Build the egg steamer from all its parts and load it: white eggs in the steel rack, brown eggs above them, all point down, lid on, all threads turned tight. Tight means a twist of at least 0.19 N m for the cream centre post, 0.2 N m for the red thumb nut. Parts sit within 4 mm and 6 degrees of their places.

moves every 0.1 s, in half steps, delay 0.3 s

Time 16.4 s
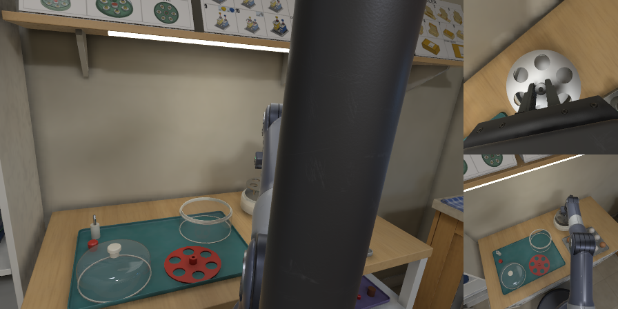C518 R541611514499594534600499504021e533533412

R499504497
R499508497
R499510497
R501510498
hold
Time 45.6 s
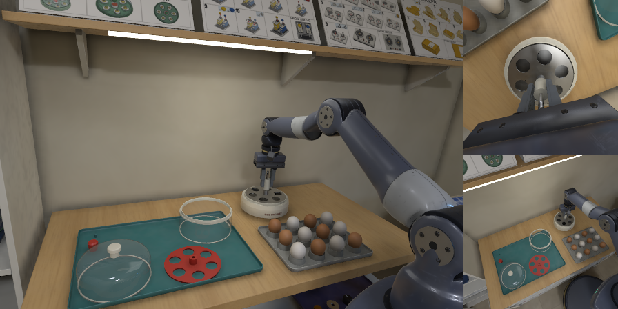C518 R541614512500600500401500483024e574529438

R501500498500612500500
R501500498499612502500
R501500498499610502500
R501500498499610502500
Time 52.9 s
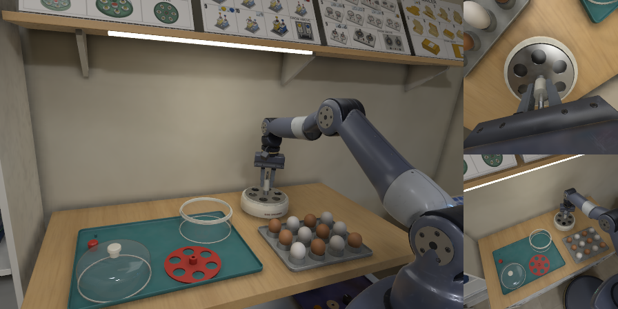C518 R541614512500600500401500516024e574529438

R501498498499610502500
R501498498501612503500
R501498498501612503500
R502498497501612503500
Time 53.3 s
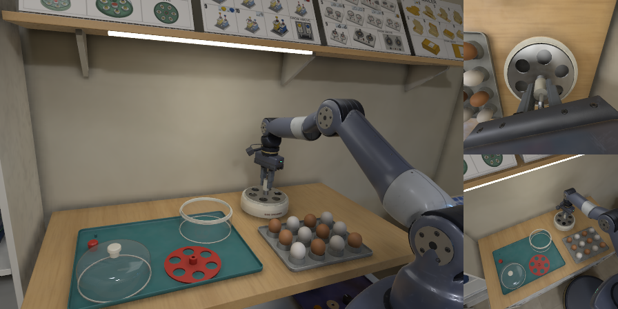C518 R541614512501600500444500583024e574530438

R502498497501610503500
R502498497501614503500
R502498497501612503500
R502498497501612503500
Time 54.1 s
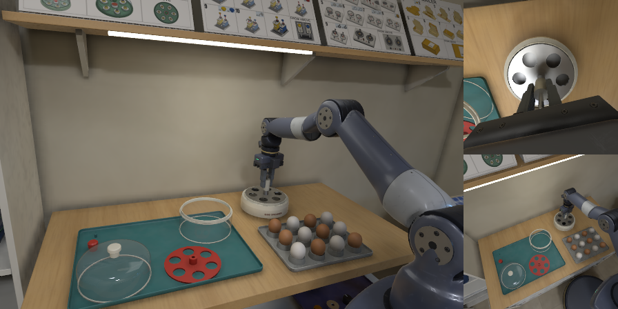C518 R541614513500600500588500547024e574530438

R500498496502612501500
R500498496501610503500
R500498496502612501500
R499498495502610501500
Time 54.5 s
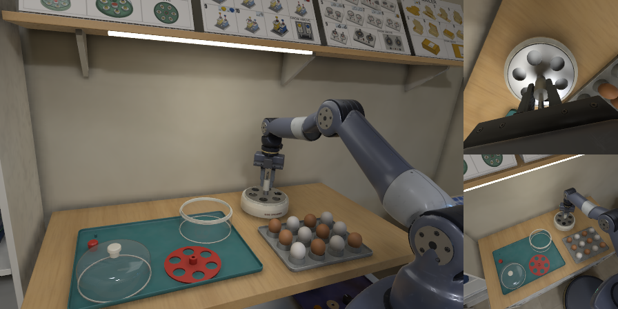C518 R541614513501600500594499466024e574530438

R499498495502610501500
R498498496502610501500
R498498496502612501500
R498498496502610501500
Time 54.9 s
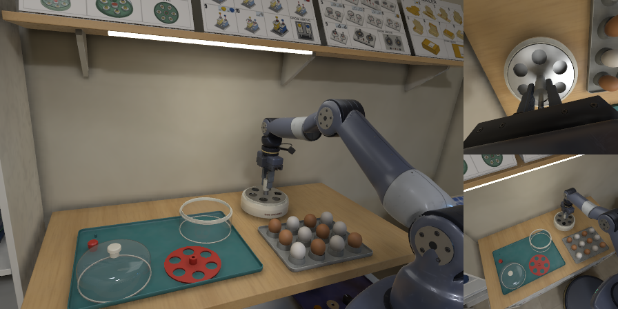C518 R542614512501600500537499407024e574530438

R498498496502612501500
R498498496502604501500
R499498497502566501500
R498498499502522501511
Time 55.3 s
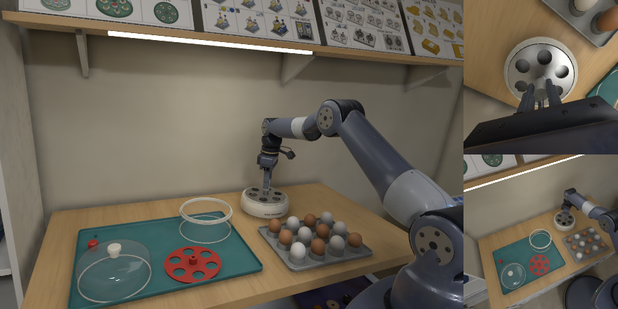C518 R542614512501600499457500410024e574530438

hold
hold
hold
R501500498500492500500
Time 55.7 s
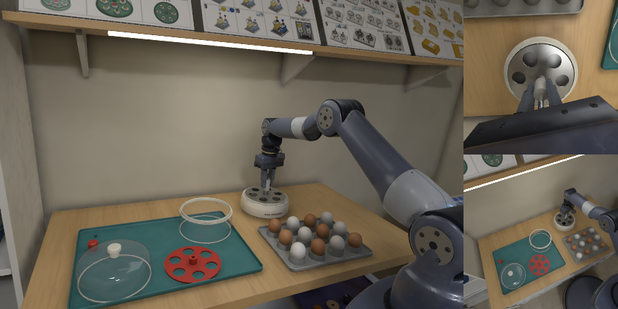C518 R541614512500600499419500442029e574530438

R501500498500454500500
R503498499500412500500
R503498499500392500500
R503498499500388500500
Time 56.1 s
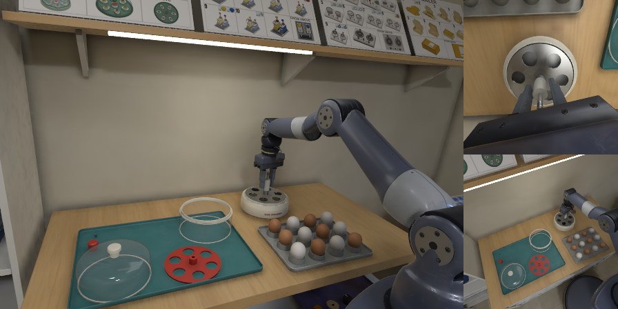C518 R541614512500600500420500440035e574530438

R501498498500390500500
R501498498500390500500
R501498498502392501500
R501498498502390501500
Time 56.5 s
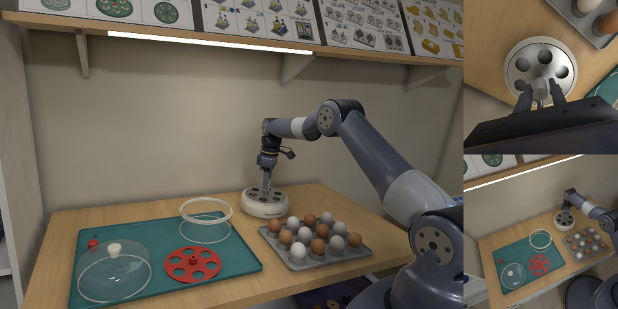C518 R541614512500600500481500402035e574530438

R501498498500390500500
R500498500501390498500
R500498500501392498500
R501498498500388500500
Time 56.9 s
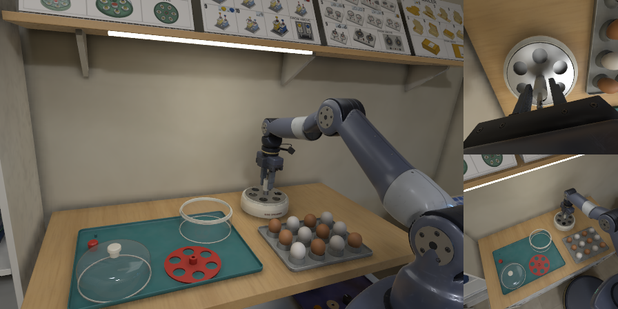C518 R541614512500600500560500420035e574529438

R501500498500390500500
R501500498500390500500
R501498498500390500500
R501498498500396500500
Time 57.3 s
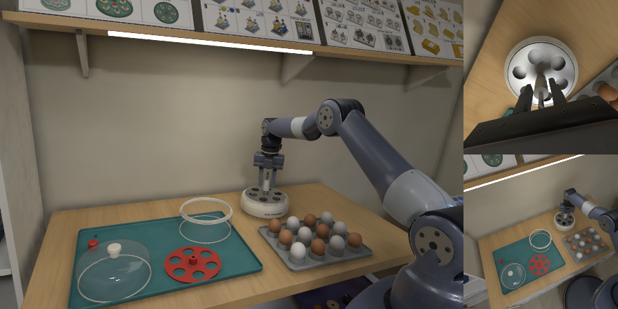C518 R541614512500600500599500490035e574530438

R501498498501434498500
hold
R501498498500496500500
hold
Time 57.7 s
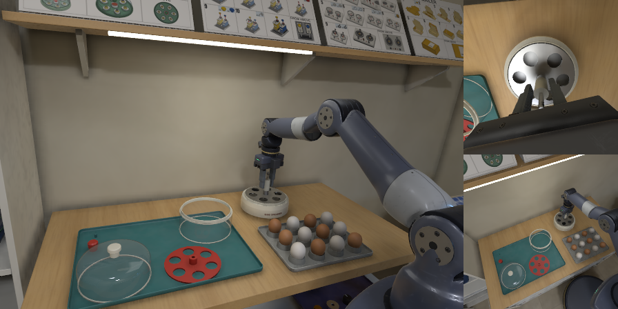C518 R541614512500600500576500565035e574530438

hold
R501498498500502500465
hold
hold
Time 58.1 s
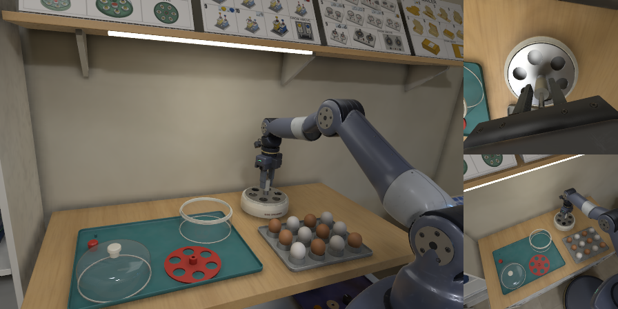C518 R541614512500600500569500573035e574530438

hold
R499500497500506500500
R501500498500538500500
R501502498500574500500
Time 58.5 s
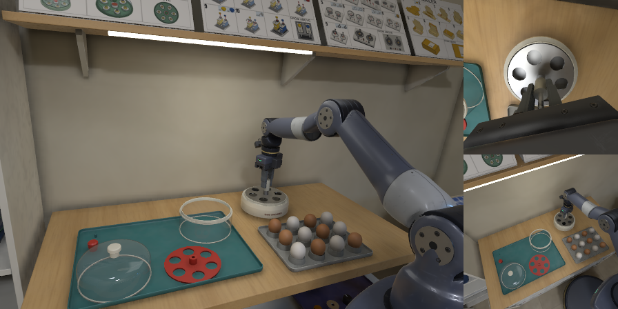C518 R541614512500600500569500572024e574530438

R502502497500592500500
R502502497500594500500
R500502496500594500500
R500502496502592501500
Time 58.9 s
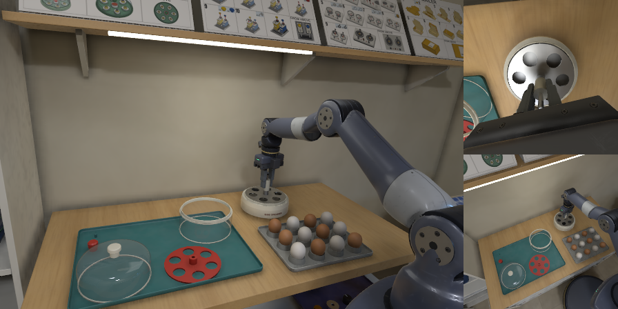C518 R541614512500600500586500550024e574530438

R500502496501592503500
R500502496499592502500
R500502496499594502500
R500502496499592502500
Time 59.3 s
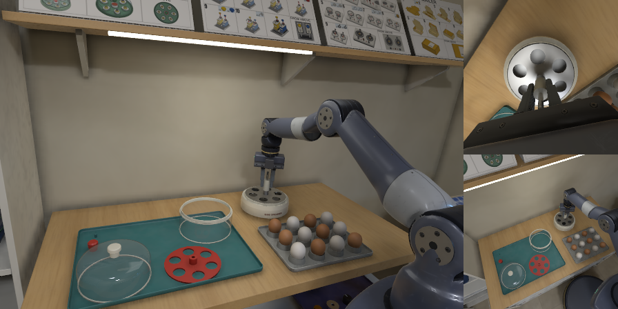C518 R541614512501600500598500482024e574530438

R500502496499584502500
R500502496501576503500
R500502496501572503500
R500502496499572502500
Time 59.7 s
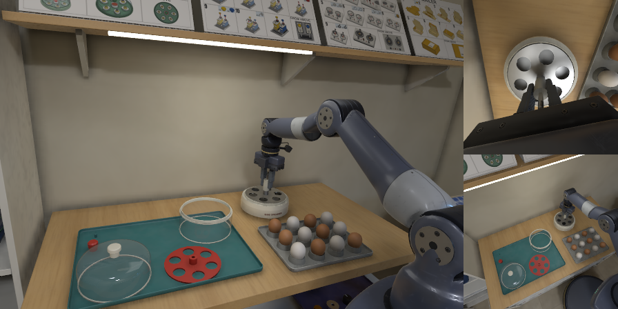C518 R541614512501600500565500424024e574530438

R500502496500572500500
R502502497502574501500
R505502496500572500500
R507502495499568502500
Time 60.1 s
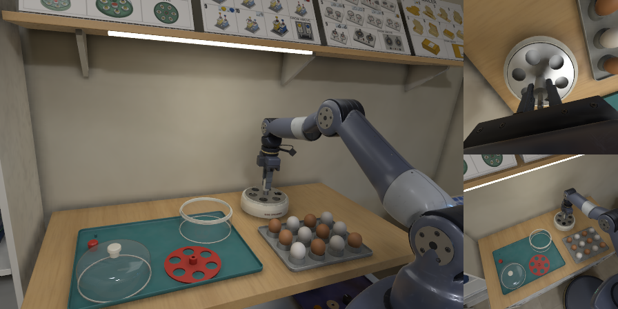C518 R541614512500600500517500401025e574530438

R506502494500544500500
R504502493500516500500
R503502495
hold
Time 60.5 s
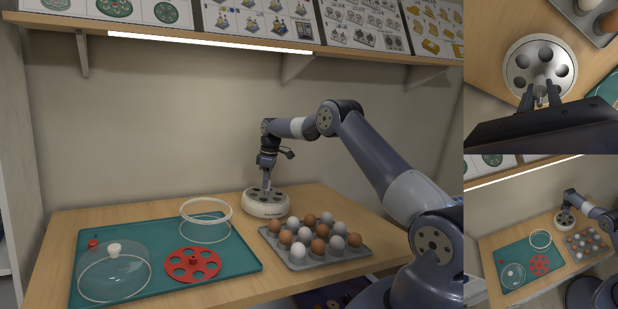C518 R541614512500600500466500406025e574530438

R503502495500504500511
hold
hold
R501498498500500500500
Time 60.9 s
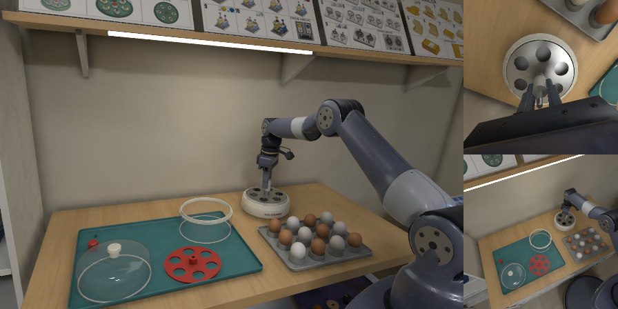C518 R541614512500600500460500408024e574530438

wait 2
R505468496500498500500
R514442492501492498520
R544452477500474496500
R574484460498454492500
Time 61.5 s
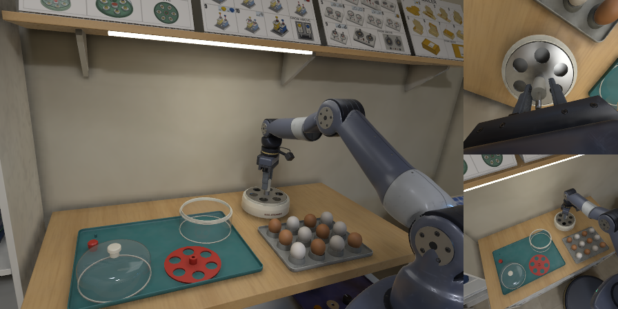C518 R541615512500600500459500409035e574530438

R590504453497444489500
R591514451497442489500
R589518450499442490500
R588520452502444489500
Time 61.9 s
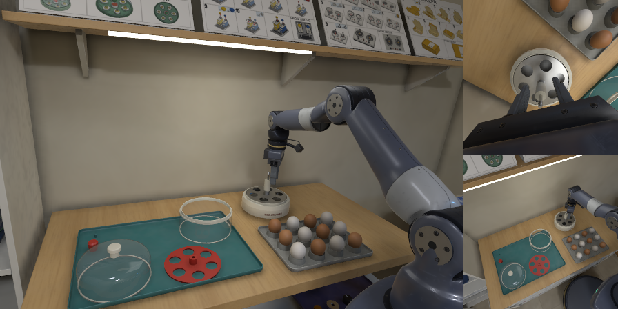C518 R550607507503600500477501403054e578519433

R589520450502444489500
R589518450502444489500
R590518453504444489500
R584520454505448491500
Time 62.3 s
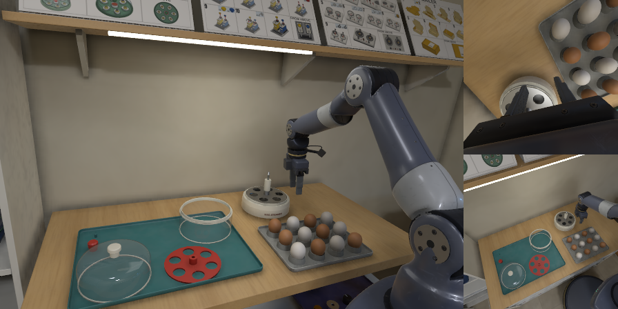C518 R569611497510599503520500402055e586508426

R565524464504460493500
R545528475503470495500
R521518487
R507506495
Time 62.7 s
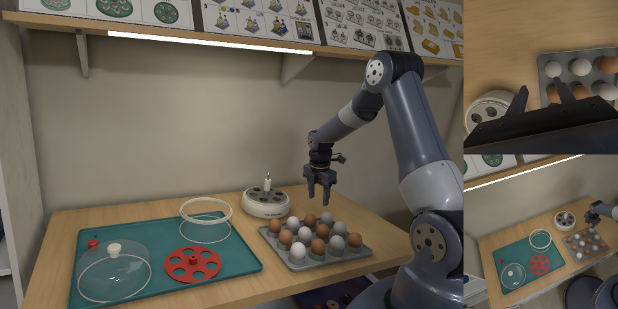C518 R588615487515598511558500418055e593500420

R501500498500500500500
hold
hold
hold
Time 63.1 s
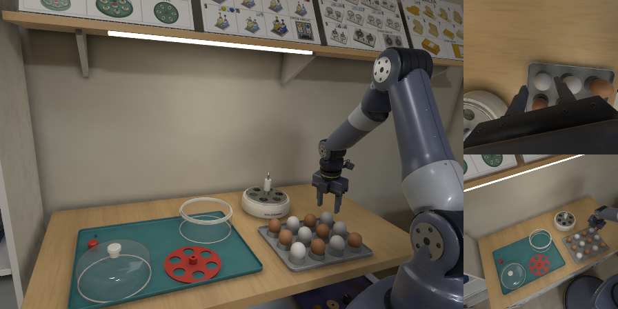C518 R594619483515598514568500427055e596499419

hold
hold
R500500500
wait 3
R501520498
R502540497
R502548497
R502540497
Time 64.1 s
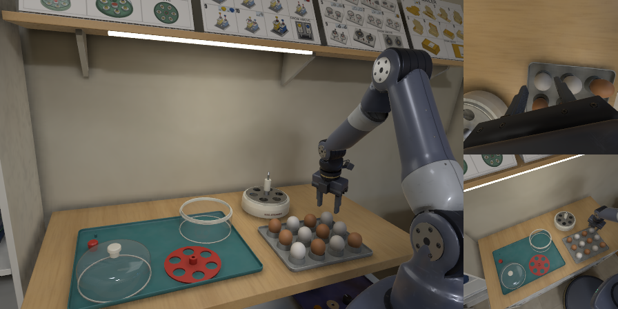C518 R594620484515598514568500427055e596499419

R502522497
hold
hold
R500498500501500498482
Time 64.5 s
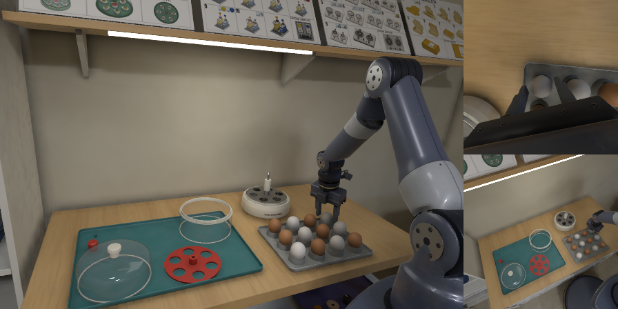C518 R594629483515598514568500427055e595503424

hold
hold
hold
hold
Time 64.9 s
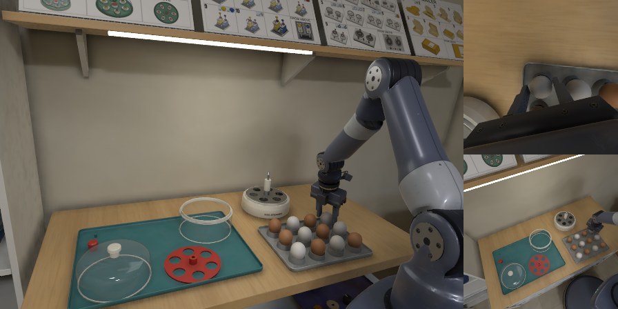C518 R594629483516598514568500427045e595504424

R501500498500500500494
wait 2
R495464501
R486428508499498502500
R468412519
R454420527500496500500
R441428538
